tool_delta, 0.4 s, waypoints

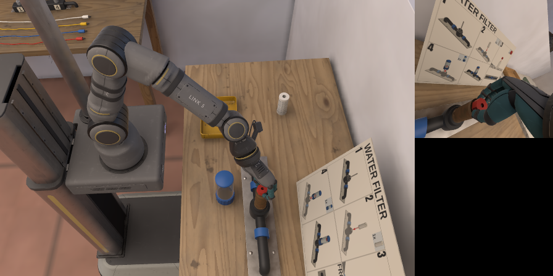R 93 879 418, -1 100 0, 64 0 -77, 20, tips 13 22 105, 19 54 105, 3 55 105. Base. Camera 1053, -5 83 55, 100 6 0

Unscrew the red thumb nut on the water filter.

R499499500500500435485t502522493i499486495m501493497 B500500500
